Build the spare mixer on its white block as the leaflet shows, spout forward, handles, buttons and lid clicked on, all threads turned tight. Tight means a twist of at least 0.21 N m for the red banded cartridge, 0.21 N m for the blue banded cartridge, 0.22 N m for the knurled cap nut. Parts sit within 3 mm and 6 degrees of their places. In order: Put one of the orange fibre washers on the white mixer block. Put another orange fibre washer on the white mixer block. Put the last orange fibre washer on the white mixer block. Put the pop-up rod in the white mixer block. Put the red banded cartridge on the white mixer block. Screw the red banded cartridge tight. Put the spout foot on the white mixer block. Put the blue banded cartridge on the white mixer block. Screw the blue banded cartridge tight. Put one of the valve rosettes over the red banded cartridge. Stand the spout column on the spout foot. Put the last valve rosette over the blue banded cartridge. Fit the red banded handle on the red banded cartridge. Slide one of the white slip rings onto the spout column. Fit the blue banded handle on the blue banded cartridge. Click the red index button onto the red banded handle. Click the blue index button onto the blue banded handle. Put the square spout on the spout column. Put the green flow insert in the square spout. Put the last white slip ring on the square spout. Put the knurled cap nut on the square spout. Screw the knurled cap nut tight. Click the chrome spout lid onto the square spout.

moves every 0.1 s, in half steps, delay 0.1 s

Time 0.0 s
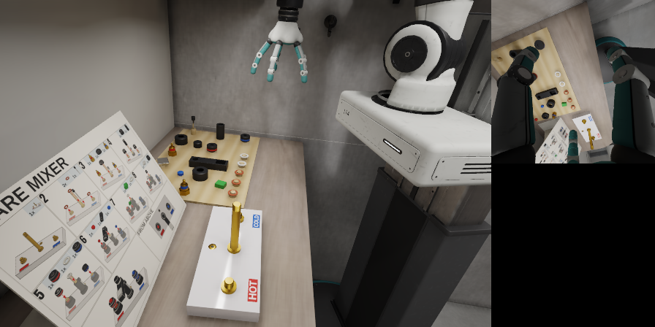C528 R530544487500600500515500401158t500410647i585472647m553573647r447573647l415472647e580427417

hold
R500502500
R500510500e500510500
R501520498e501522498
R501530498e501534498
R500538500e500540500
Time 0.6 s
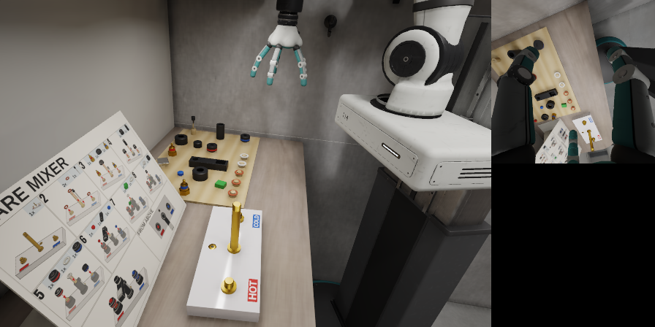C528 R530548487500600500515500401158t500410647i585472647m553573647r447573647l415472647e580429417

R500548500e498544504
R500552500e497544505
R501548498e498542504
R501540498e500540500
R500538500e501540498
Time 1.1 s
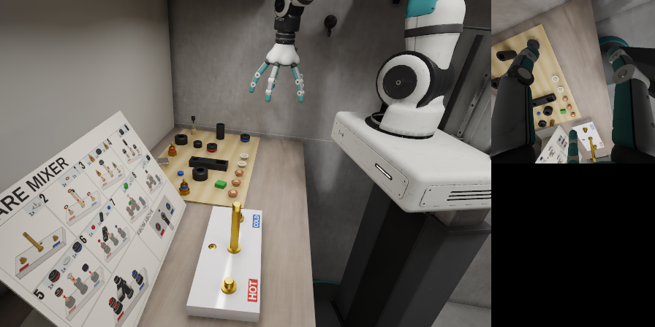C528 R530561487500600500515500401158t500410647i585472647m553573647r447573647l415472647e580440418

R500540500e500542500
R500542500e500542500
R502540501e501542498
R503540499e501542498
R501540498e500542500
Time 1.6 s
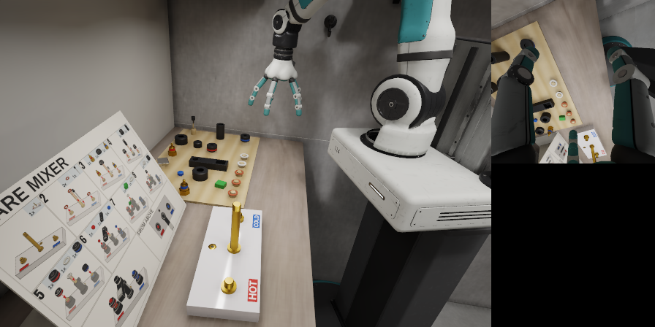C528 R530572487500600500515500401158t500410647i585472647m553573647r447573647l415472647e580452418

R500540500e500540500
R500540500e500540500
R500540500e500540500
R501540498e500540500
R500538500e500540500
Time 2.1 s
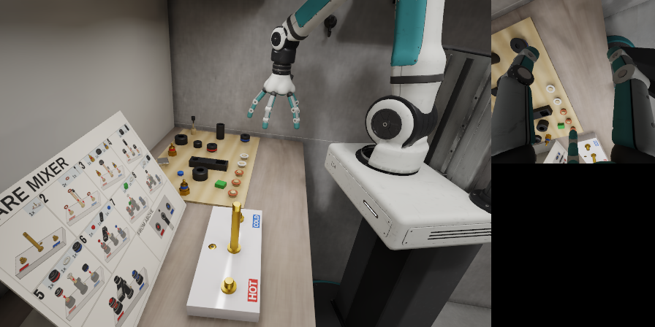C528 R530583487500600500515500401158t500410647i585472647m553573647r447573647l415472647e580463418

R500536500e501540498
R500538500e501540498
R501540498e501540498
R501538498e501540498
R500534500e501540498
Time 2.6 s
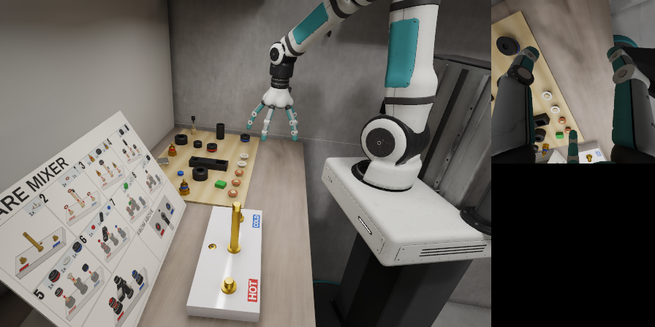C528 R530594487500600500515500401158t500410647i585472647m553573647r447573647l415472647e580474418

R500528500e503540495
R500518500e503530495
R500508500
hold
hold
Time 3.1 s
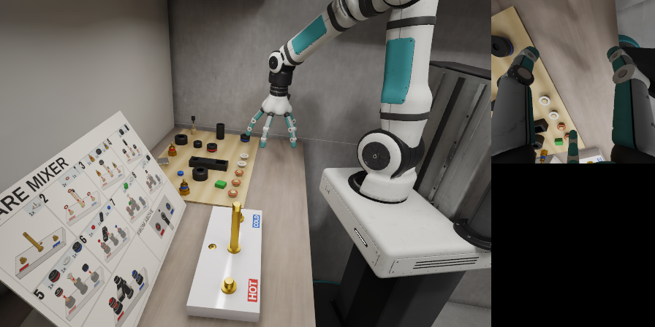C528 R530599487500600500515500401158t500410647i585472647m553573647r447573647l415472647e580482417

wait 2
R501500498
B500499500
R498498495 B499498500
R496500491 B497496500
R496500486 B496495500
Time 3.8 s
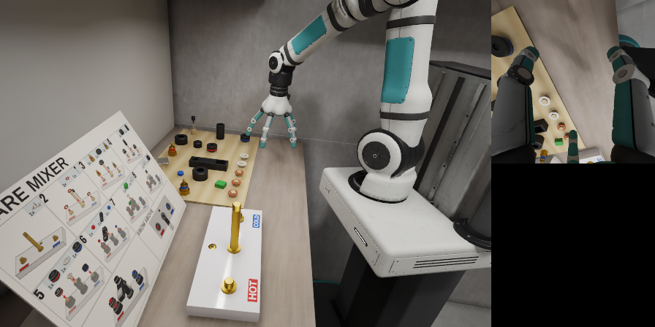C528 R530599487500600500515500401158t500410647i585472647m553573647r447573647l415472647e581482418

R497500485 B496493500
R494500481 B495491500
R491500479 B494490500
R489498478 B494489500
R491498475 B493488500
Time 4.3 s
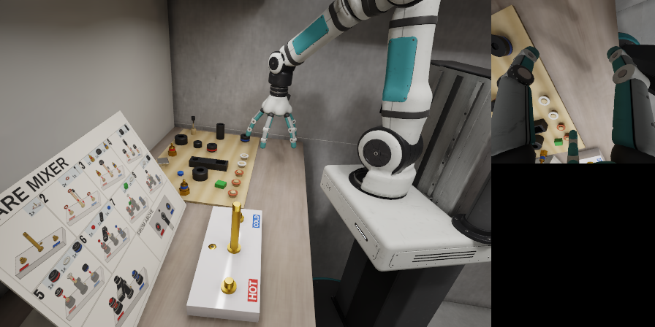C528 R530599487500600500515500401158t500410647i585472647m553573647r447573647l415472647e583481420

R490500472 B492488500
R490500472 B492487500
R487500470 B492486500
R487500470 B492486500
R489500471 B492486500
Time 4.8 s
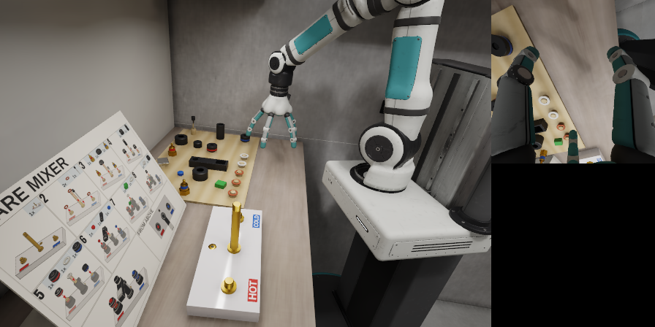C528 R530599486500600500515500401158t500410647i585472647m553573647r447573647l415472647e588481424

R489498471 B492486501
R488500473 B492487501
R489500474 B492488500
R489500474 B493488500
R491498475 B493489500
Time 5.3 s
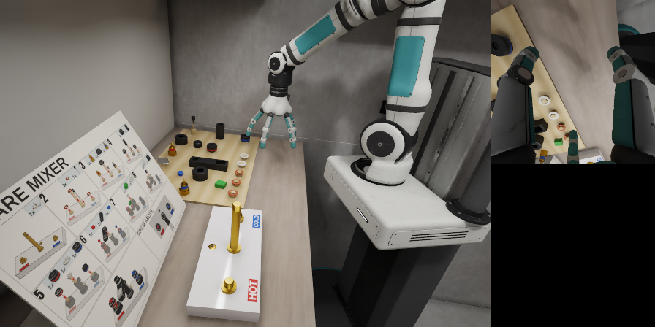C528 R530599486500600500515500401158t500410647i585472647m553573647r447573647l415472647e593481429

R491498479 B494490500
R494498483 B495491500
R494500485 B496493500
R495500488 B497495500
R497500489 B498496500
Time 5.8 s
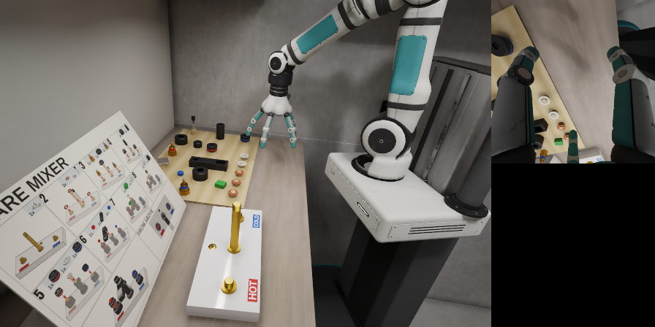C528 R530599487500600500515500401158t500410647i585472647m553573647r447573647l415472647e596480433

B498497500
hold
hold
hold
hold
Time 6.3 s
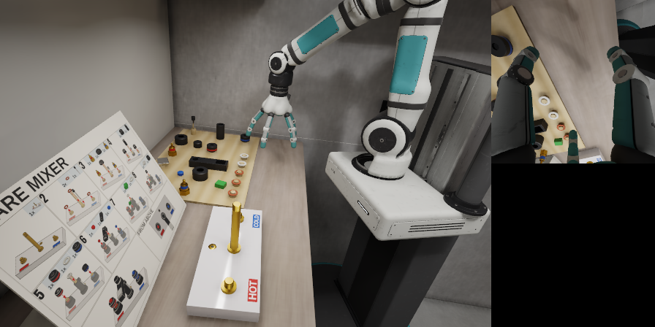C528 R530599487500600500515500401158t500410647i585472647m553573647r447573647l415472647e597480434

hold
R500496500t500502500i498501500m499498500r501498500l502501500
R501494498t500506500i494502500m497495500r503495500l506502500
R498492495t500509500i492503500m495493500r505493500l508503500
R495492488t500510500i491503500m494492500r506492500l509503500
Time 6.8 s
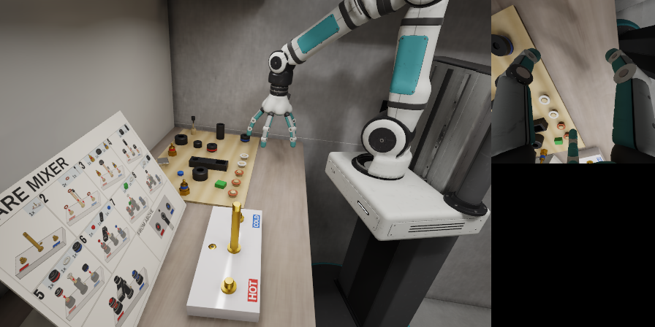C528 R530598486500600500515500401155t500415647i581474647m550569647r450569647l419474647e597480434

R490494481500498500500t500509500i491503500m494492500r506492500l509503500
R488496475t500507500i490503500m494492500r506492500l510503500
R484500471t500505500i490503500m494491500r506491500l510503500
R483504465500498500500t500505500i490503500m493491500r507491500l510503500
R479508459t500506500i490503500m493491500r507491500l510503500
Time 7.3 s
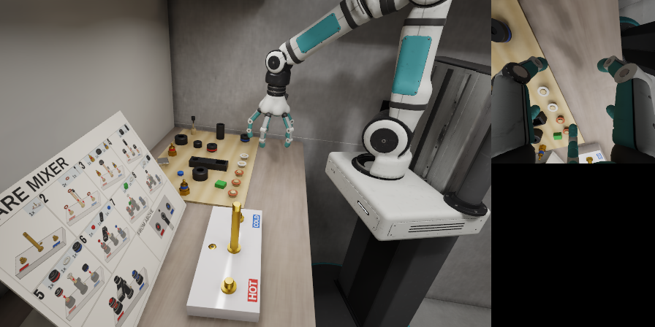C528 R527598480500600500516500401125t500427647i566479647m541556647r459556647l434479647e598480433

R477508455499496502500t500507500i490503500m494491500r506491500l510503500
R477508455t500508500i489504500m494491500r506491500l511504500
R477508455t500509500i489504500m493491500r507491500l511504500
R477506455498498499500t500509500i489504500m493491500r507491500l511504500
R477506455498496499500t500509500i489503500m493491500r507491500l511503500
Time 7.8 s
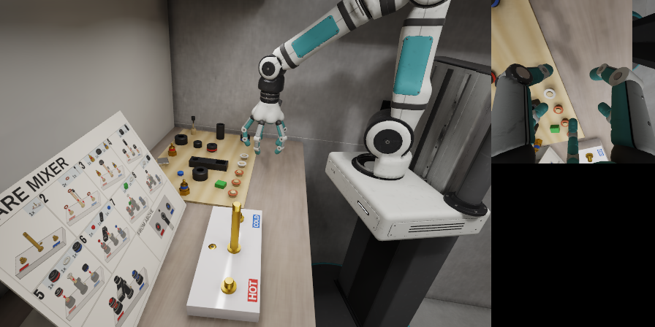C528 R521600468500600500519500402095t500439647i550484647m531542647r469542647l450484647e598480433

R477506455499496502500t500508500i489503500m493491500r507491500l511503500
R477508455t500509500i489504500m493490500r507490500l511504500
R478508453500498500500t500510500i489504500m493490500r507490500l511504500
R475508454500496500500t500511500i489504500m493491500r507491500l511504500
R477506455t500511499i494502499m496495499r504495499l506502499
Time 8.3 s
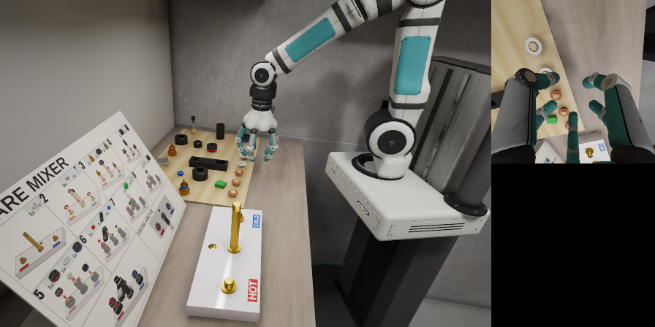C528 R514602455500600501522501402062t500454647i534489647m521529647r479528647l466489647e594481433

R477506455497496501500t500511499i495502499m497496499r503496499l505502499
R477508455t500511500
R477508455t500503499i494502498m496495498r504495498l506502498
R477508455499498502500t500511496i481506492m489484492r511484492l519506492
R478508456499496502500t500502501i500500501m501500501r499501501l500500501
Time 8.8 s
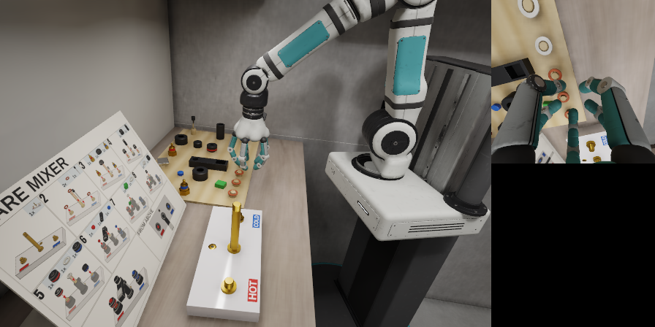C528 R507604442500600500524500403041t500468646i526492645m515522645r485521645l474492645e589481433

R478508456500496500500t500503499i498500499m499498499r501498499l502500499
R478508456t500498502i509497504m506508504r494508504l491497504
R479508459499498502500i506498502l494498502
R483508465m503505502
R484508471498498499500
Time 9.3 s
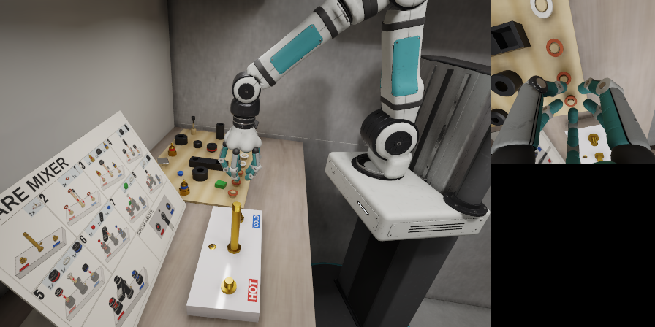C528 R501607431500600501527501404040t500471646i526492646m516522646r484522646l474492646e583482431

R487508474498498499500
R491508479
R493508484
R495508488
R496508491
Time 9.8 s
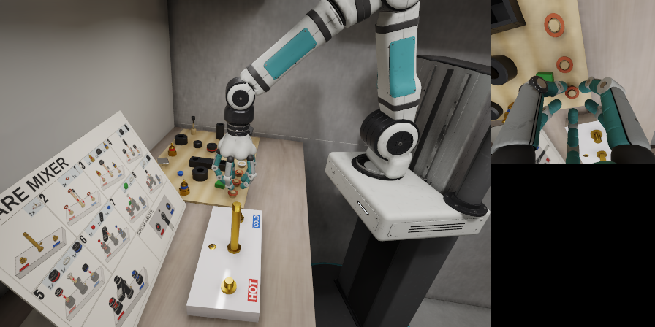C528 R498610424500600500527500404042t500471647i527491646m517523647r483523647l473491646e578483430

R497506496499498502500
R500506500
R502504501500500500500
R502502501
R502500501
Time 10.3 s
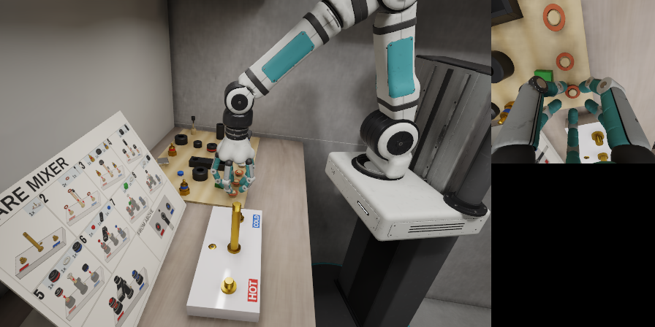C528 R497612423500600500528500404042t500471647i527491646m517523647r483523647l473491646e576484429

R502500501
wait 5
R503496504
hold
R504498502
hold
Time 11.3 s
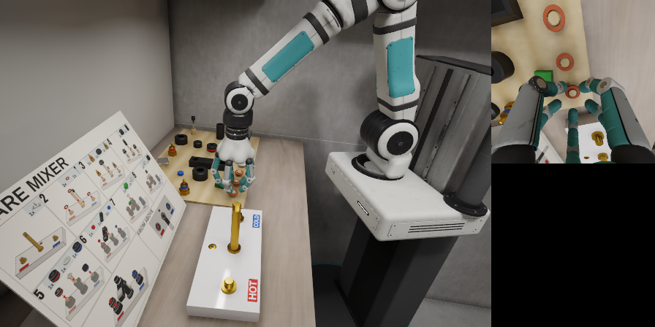C528 R498611423500600500528500404042t500471647i527491646m517523647r483523647l473491646e576484429

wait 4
R499504502
R499512502t500502500i499500500m499499500r501499500l501500500
R499520502t500503499i497501499m498497499r502497499l503501499
R500522500t500506498i492502497m495493497r505493497l508502497
R502520501t500502500i498501500m499498500r501498500l502501500
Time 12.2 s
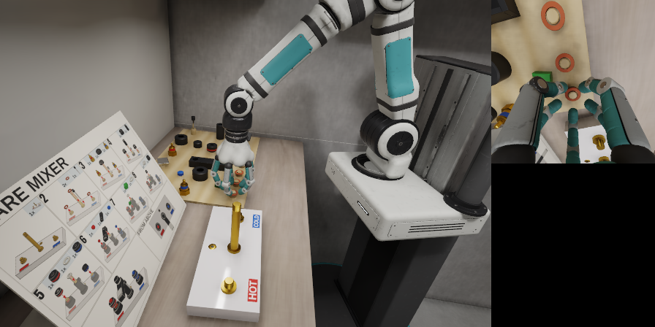C528 R497614423500600500528500404039t500472646i527491646m516522646r484522646l474491646e574485429

R502516501t500503501i498501501m499498501r502498501l502501501
R502508501t500502501i499500502m499499502r501499502l501500502
Rt500504501i497501501m498497501r502497501l503501501
Rt500505500i496501500m497496500r503496500l504501500
Rt500505500i495502500m497495500r504495500l505502500
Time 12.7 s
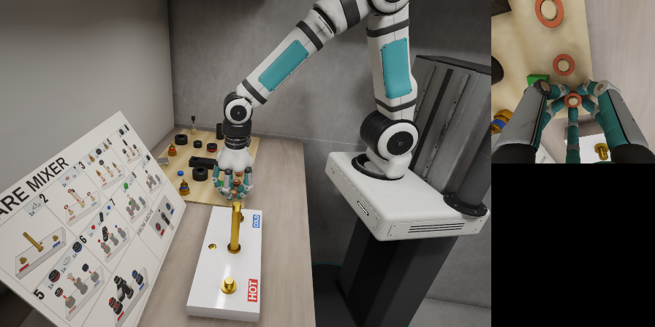C528 R497618423500600500528500404029t500477647i522493647m513518647r487518647l478493647e571485429

Rt500501499i495502499m499499499r501499499l503501499
Rt500504498i496501498m497496497r503496497l504501498
R501498503t500507496i492502495m494492494r506492494l508502495
R501488503t500510495i488504493m492489493r509488493l513504493
R502474501t500510495
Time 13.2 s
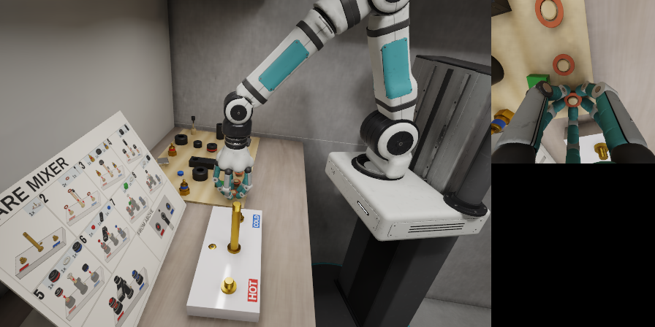C528 R497618423500600500528500404025t500479647i519493647m512517647r488517647l480494647e571485429

R505462496
R509456487500504500500l512503494
R524458461500510500500
R540464431500516500500
R552472410500520500500
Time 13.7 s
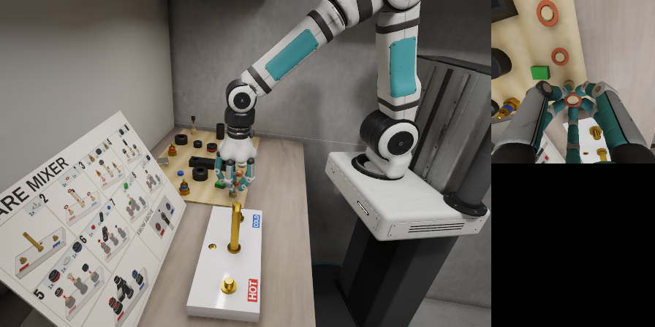C528 R500609419500600500525500403024t500480647i519493646m512516646r488516647l480494646e579483428

R557478401498522499500
R554482397498524499500
R553486395498528499500
R548490392498532499500
R540492390498538499500
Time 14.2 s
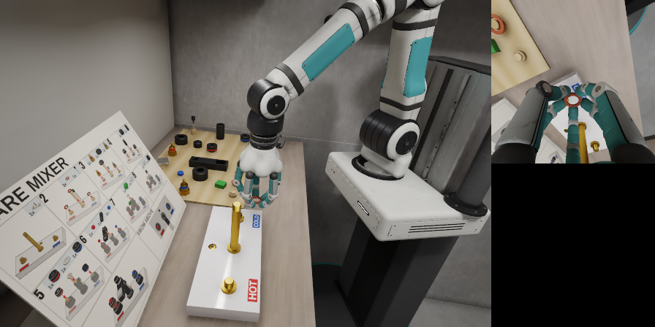C528 R514603392499600501503501400024t500480647i519493646m512516646r489516647l480494646e590481426

R529494386498544499500i489505494r507489493l512502494
R518496384498548499500
R497498384498550499500
R477498389496548498500
R447502402496538500500
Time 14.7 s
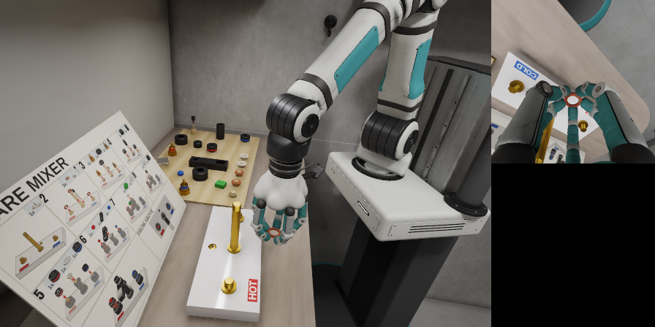C528 R520602361500600501463501407024t500480647i519494646m512516646r488516647l481494646e584483417

R424504422497528501500
R422510448498516499500
R431514469
R451518485499502502500
R472518493
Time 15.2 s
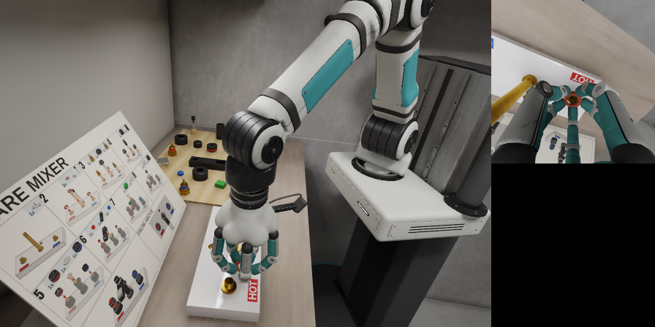C528 R503604342501600501443501418024t500480647i519494646m512516646r488516647l481494646e569492402

R488514498
R497506501
R502502501
hold
hold
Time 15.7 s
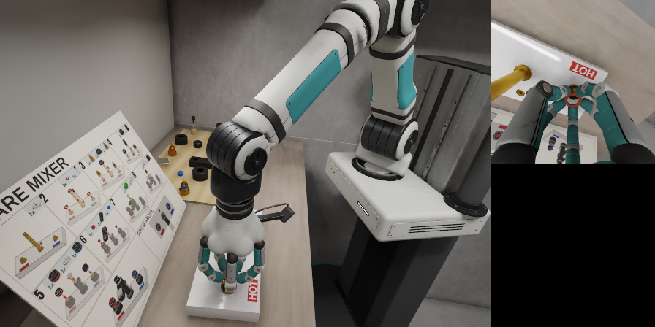C528 R499607341500600500443500418024t500480647i519494646m512516646r488516647l481494646e565494400

hold
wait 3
R499504502i488503494m493490495r509490494
R497510501
R497514501
R500514500
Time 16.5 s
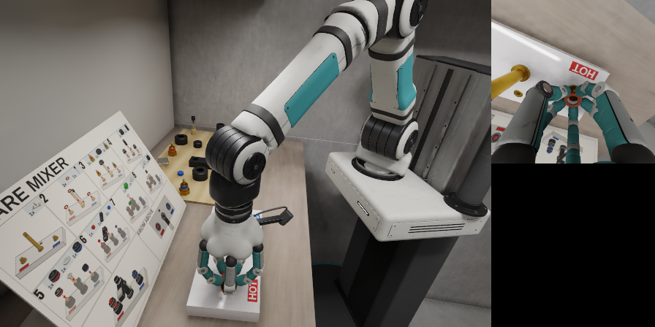C528 R498609341500600500443500418024t500480647i519493646m512516647r489516647l480494646e565495399

R502514501
R504514502
R503508504i489505494m493490494r507489493
hold
R501498503
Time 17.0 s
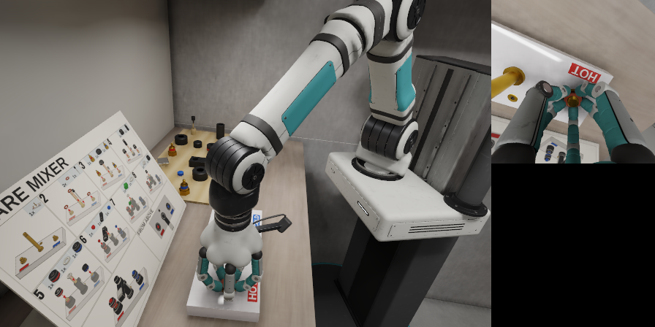C528 R498613341500600500443500418024t500480647i519493646m512516647r488516647l480494646e563496398

hold
Rt500507497i491503496m495492496r506492496l509501496
Rt500502499i497501499m498497499r502497499l503501499
Rt500499500i501500500m500501500r500501500l499500500
hold
Rm500501499r500500499
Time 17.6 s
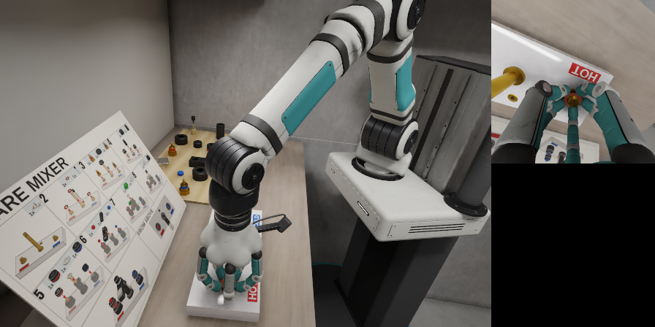C528 R498613341500600500443500418027t500478647i520493647m513517647r487517647l479493647e563496398

Rt500499499i501500499m501501499r499500499l499500499
Rt500497500i503499500m502502500r498502500l497499500
Rt500494500i506498500m504505500r496506500l494498500
Rm503504500r497505500l495498500
Rt500498500i503499500r498503500l498499500
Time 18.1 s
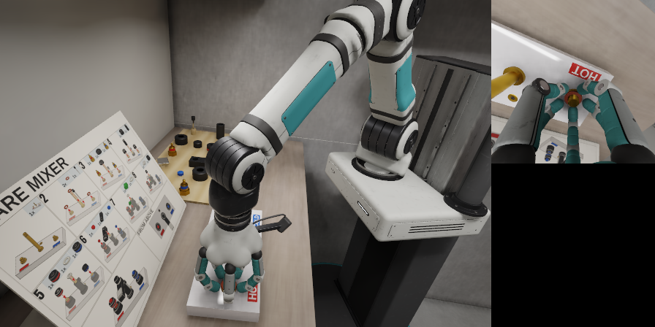C528 R498613341500600500443500418036t500474647i524492646m515521647r485521647l475492646e563496398

hold
hold
R502486501t500501500i499500500m499499500r501499500l501500500
R501470503t500505499i494502498m496495498r504495498l505502498
R502446508498502499500t500501500i499500500m499499500r501499500l501500500
R503424515498506499500
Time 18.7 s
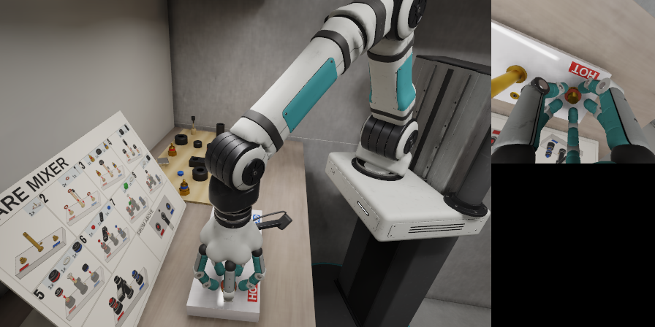C528 R498610341500600500443500418036t500474646i525492646m515521646r485521646l475492646e564495399

R502404529500510500500i502500501
R504396546500514500500
R504402568500516500500
R505416587500516500500
R505444603501514498500
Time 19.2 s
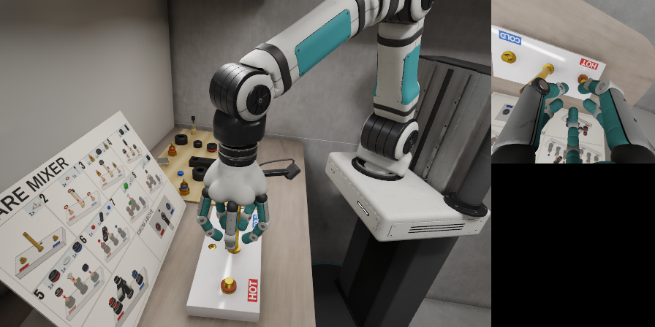C528 R499586350500600499435499424036t500474647i525492646m515521646r485521647l475492646e574487410

R505470615503510499500
R504496621502508501500
R504512621500506500500
R503528618501506498500
R504536617503506499500
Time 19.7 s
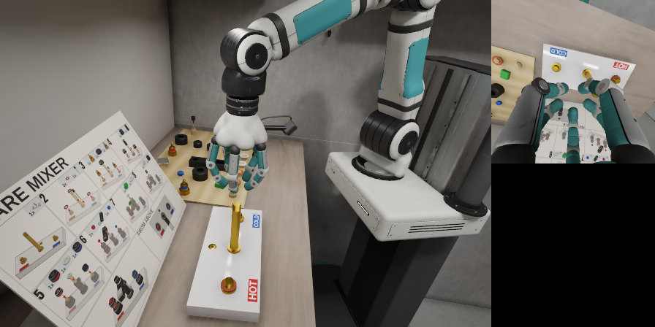C528 R499580380500600499428499431036t500474647i525492647m515521646r485521647l475492646e585482423

R505544615502506501500
R503546614502504501500
R503546614502504501500
R503546614502506501500
R505544615502506501500
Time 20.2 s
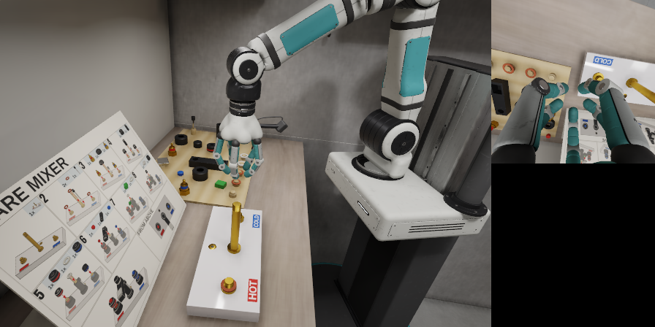C528 R500591411500600499425499434036t500474647i525492647m515521646r485521647l475492646e589481429

R505544615503504499500
R503542614503504499500
R504544609502506501500
R504540596
R504538575502504501500
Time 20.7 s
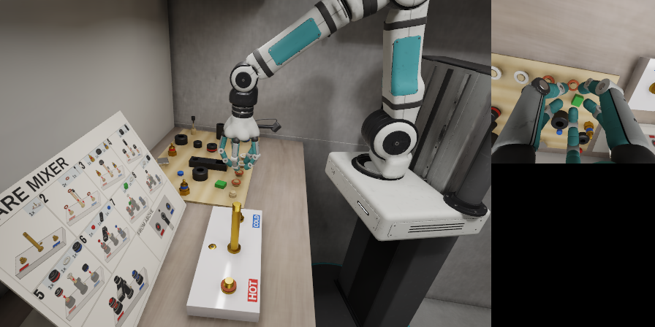C528 R501603441500600499422499438036t500474647i525492647m515521646r485521647l475492646e584482433

R502532549
R501526528
R500516512
R500510504
hold
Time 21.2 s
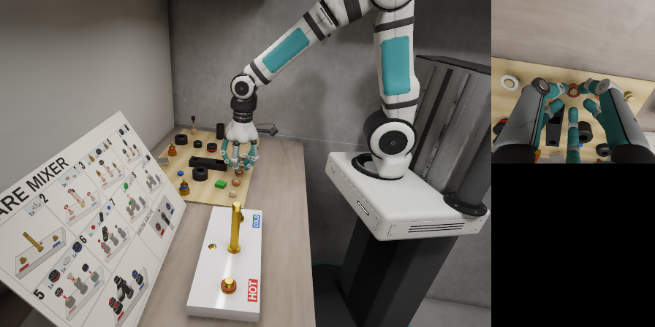C528 R501611453500600500420500439036t500474647i525492647m515521646r485521647l475492646e578484436

hold
hold
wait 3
R503504499
R504510497
R504518497
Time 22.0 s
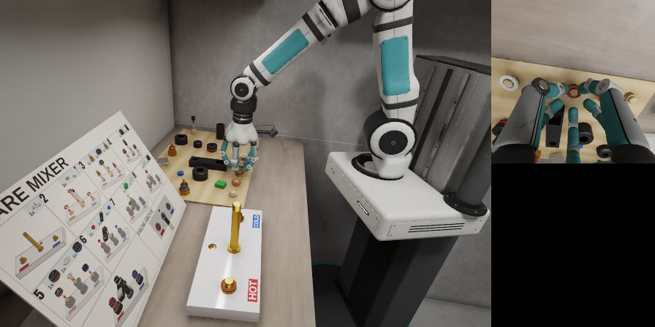C528 R501612453500600500420500439036t500474647i525492647m515521646r485521647l475492646e577484436

R503522499t500502500i498500500m499499500r501498500l501500500
R503520499t500505500i495501500m497496500r503496500l504502500
R502514501t500505500r503496500
R502508501t500505500i495502500m497496500r503496500l504502500
Rt500505500i495502500m497496500r503495500l504501500
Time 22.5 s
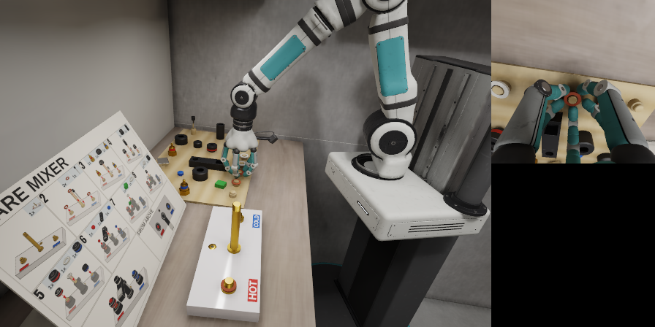C528 R502617453500600500420500439029t500478647i522493647m513518647r487518647l478493646e574485437

Rt500500499i499500500m500499500r500499500l502500500
Rt500504498i495502497m497496497r503495497l504501498
Rt500507496i491503495m494492495r506491494l509503495
Rt500510495i488504493m492489493r508489492l512504493
R502496501m493490494r508489493l511504494
R502486501
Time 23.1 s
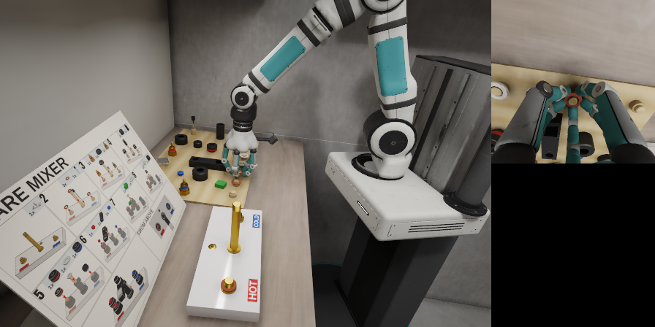C528 R502618453500600500420500439024t500480646i519493646m512517646r488517646l481493646e574485437

R500472500t500508496
R501460494i489505494
R501450482
R500446450
R500446418
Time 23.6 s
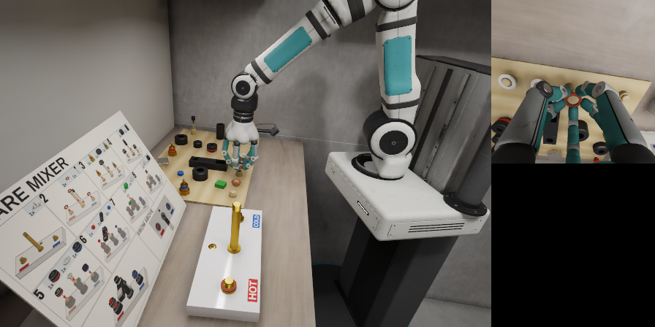C528 R501608450499600500420500440024t500480646i519493646m512517646r488517646l481493646e579483435

R500448397
R499450390
R499450385498498499500m494489494r507489494l509505495
R497450384
R497452384
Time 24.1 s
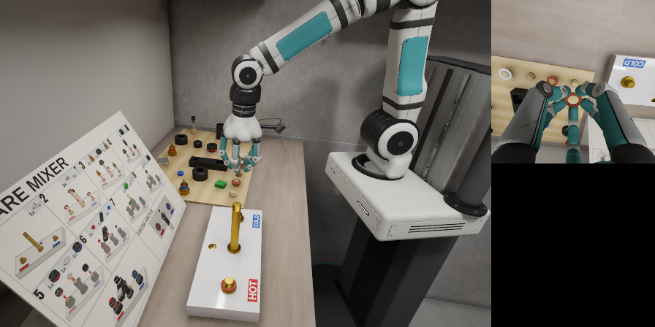C528 R501595421500600501421500439024t500480646i519493646m512517646r488517646l481494646e589481430

R497454384
R498452387
R498452387498498499500
R497456384
R497462384
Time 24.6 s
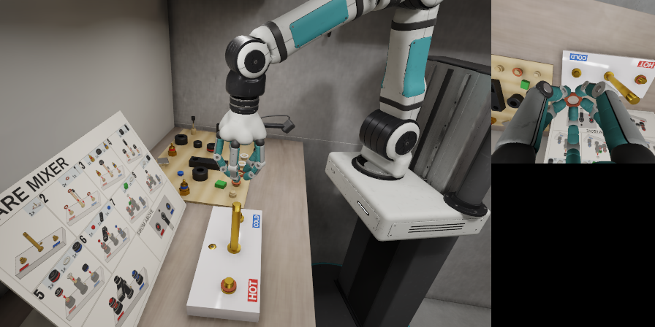C528 R500582390500600501421500438024t500480646i519493646m512517646r488517647l480494646e588481426

R500478397498498499500
R499492415
R500506443
R500514468
R501514487i490506495r506488494l510503495
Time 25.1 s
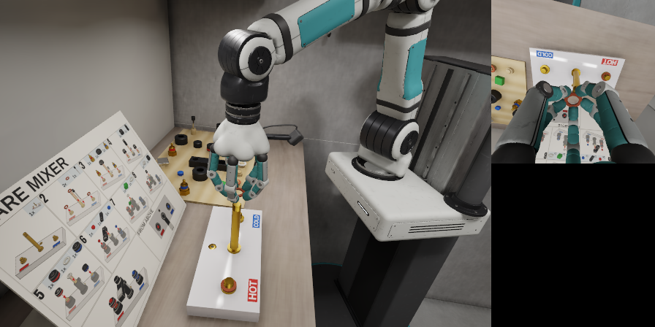C528 R500579367500600501422501438024t500480646i519493646m512517646r488517647l480494646e581483419

R502508496
R504502502497500501500
hold
R501498503
hold
